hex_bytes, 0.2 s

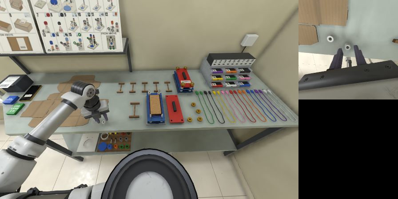R -255 534 306, 1 100 0, 93 0 37, 32. Base. Head 0 50. Camera 576, 0 77 64, 100 0 0

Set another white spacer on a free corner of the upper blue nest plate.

8067EC8CC800800800B57800800800800800
